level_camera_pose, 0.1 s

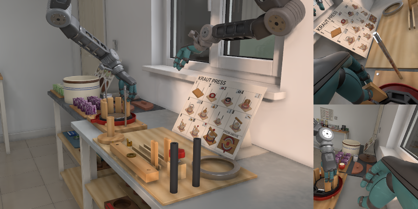R 99 154 1450, -45 89 5, -28 -20 94, 20, tips 15 29 124, 23 64 125, 6 64 126, -10 40 66. L -147 323 1529, -1 100 1, -93 -2 37, 7, tips 15 -34 124, 23 -56 126, 6 -57 125, -10 -42 56. Base. Camera 466, 0 22 97, 100 0 0
R525538613455589505472480594020t500500500i500500500m500500500r500500500 L463581632499600501407498537007t500500500i500500500m500500500r500500500 B500500500

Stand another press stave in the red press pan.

Ri500499500 L463582632499600501407498537000t501486495i498508497m500506497
